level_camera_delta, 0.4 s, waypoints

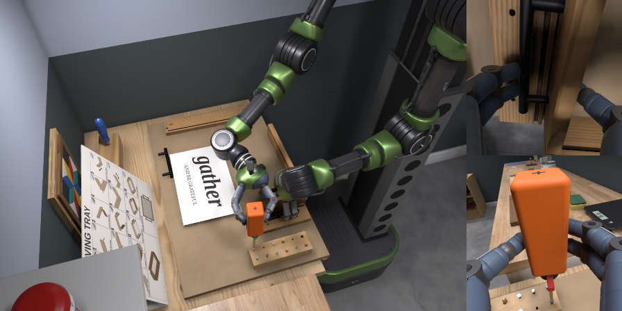R 34 881 524, 4 17 -98, -100 0 -4, 35, tips 0 -25 145, 12 27 146, -12 27 146. L 129 1051 661, 0 100 -1, -30 1 95, 45, tips 0 30 145, 12 -31 145, -12 -32 146. Base. Camera 1951, -2 77 64, 100 3 0

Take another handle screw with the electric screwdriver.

R500502501500500500485t500535484i500467486m500467486 L502506501501500500485t500474492i500525492m500526493 B500500500
